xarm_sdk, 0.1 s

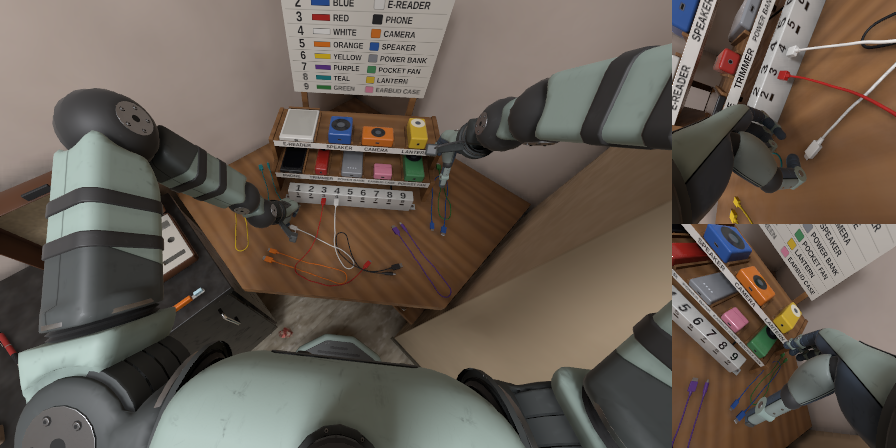R 529 -188 1094, 0 0 -100, 100 0 0, 81, tips 13 -10 103, 18 89 104, 3 90 105, -11 90 102. L 505 188 846, 3 13 -99, -94 33 1, 13, tips 14 -21 91, 15 -58 92, 5 -36 63, -9 -34 55. Base. Head 5 58. Camera 123 7 1477, 52 5 -85, 9 -100 0
right.set_servo_cartesian([529.3, -188.5, 1093.7, -179.9, 0.0, 90.0])
right.set_gripper_position(850)
right.move_thumb(12.5, -10.3, 103.3)
right.move_index(17.8, 89.0, 104.3)
right.move_middle(3.3, 89.6, 105.3)
right.move_ring(-10.6, 89.9, 102.2)
left.set_servo_cartesian([504.9, 188.1, 845.8, 179.4, 7.5, -109.6])
left.set_gripper_position(142)
left.move_thumb(13.9, -20.9, 90.9)
left.move_index(14.6, -57.6, 92.2)
left.move_middle(5.1, -36.4, 62.5)
left.move_ring(-8.7, -34.0, 55.4)
base.move(0.0, 0.0, 0.0)
head.move(5.4, 58.4)

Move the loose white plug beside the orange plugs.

right.set_servo_cartesian([529.4, -188.1, 1094.1, -179.8, 0.0, 90.0])
left.set_servo_cartesian([503.6, 192.3, 841.9, 179.8, 7.3, -108.7])
left.move_thumb(13.8, -21.0, 90.9)
left.move_index(14.6, -57.6, 92.1)
left.move_middle(5.1, -36.2, 61.9)
left.move_ring(-8.7, -34.2, 54.9)
base.move(0.1, 0.0, 0.0)
